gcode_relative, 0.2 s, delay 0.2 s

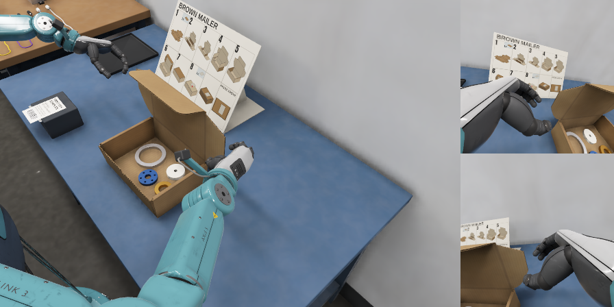R 574 -233 1015, 25 76 -60, 97 -24 9, 43, tips 15 18 124, 21 76 126, 4 76 125. L 579 251 999, -2 -83 -56, -99 -6 12, 43, tips 15 -18 124, 21 -76 125, 4 -75 125. Base. Camera 219 -634 1597, 47 49 -73, 73 -68 0

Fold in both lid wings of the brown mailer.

T1 G91 G1 X8.4 Y-6.4 Z-3.5 A2.7 B3.3 C1.2 S43.5
T2 G91 G1 X9.7 Y-3.1 Z0.5 A-1.6 B0.9 C1.6 S42.6
